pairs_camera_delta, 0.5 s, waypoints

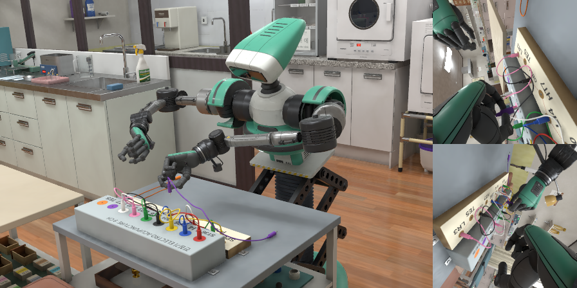R -301 60 1668, -58 63 -52, 75 16 -64, 12, tips 17 27 107, 18 66 107, 6 43 74, -10 40 66, -22 39 59. L -147 135 1532, -33 74 -59, 92 11 -37, 0, tips 18 -36 106, 19 -56 108, 7 -45 63, -11 -43 56, -22 -42 51. Base. Camera 676, -5 -96 -28

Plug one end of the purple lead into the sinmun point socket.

R: position x=+0 y=+0 z=+0 rotation rx=+0.0 ry=+0.0 rz=+0.0 grip=-1 thumb thumb_x=+0 thumb_y=+0 thumb_z=+0 index index_x=+0 index_y=+1 index_z=+0 middle middle_x=+0 middle_y=+0 middle_z=+0 ring ring_x=+0 ring_y=+0 ring_z=+0 little little_x=+1 little_y=+0 little_z=-1 | L: position x=-24 y=+47 z=+9 rotation rx=-7.1 ry=-2.1 rz=+3.1 grip=+1 thumb thumb_x=+1 thumb_y=-10 thumb_z=-5 index index_x=+2 index_y=+9 index_z=-5 middle middle_x=+0 middle_y=+0 middle_z=+0 ring ring_x=+0 ring_y=+0 ring_z=+0 little little_x=+0 little_y=+0 little_z=+0 | base forward=+0 left=+0 turn_left=+0.0
